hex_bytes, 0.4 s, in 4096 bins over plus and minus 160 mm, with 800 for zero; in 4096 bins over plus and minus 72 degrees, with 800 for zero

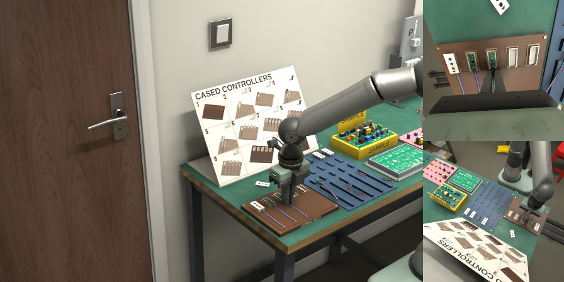R 200 835 1271, -1 100 4, 83 -1 56, 6. Camera 857, -1 45 89, 100 2 0

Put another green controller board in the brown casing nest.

8018007D9800800800DB8
